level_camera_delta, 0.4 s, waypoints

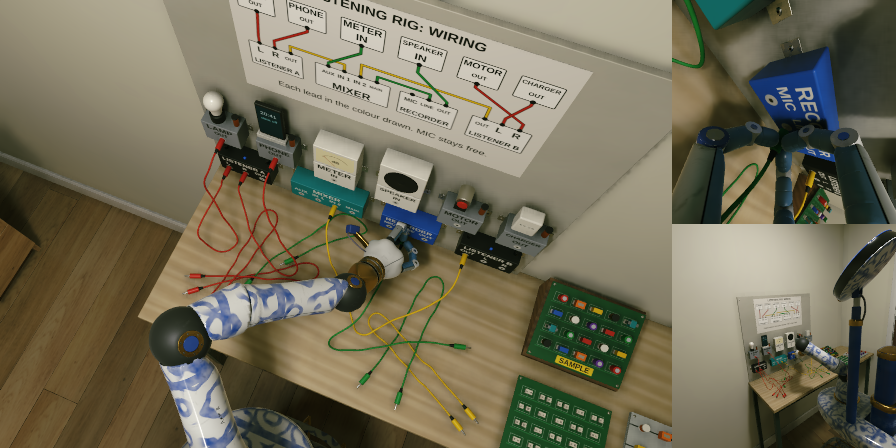R 170 1169 441, 54 54 64, 78 -62 -13, 6, tips 0 -15 132, 6 3 129, -11 6 132. Base. Camera 1282, 1 93 38, 100 -1 0

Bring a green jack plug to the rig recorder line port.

R500500502503499499494t500509494i496498498m510491491 B500500500
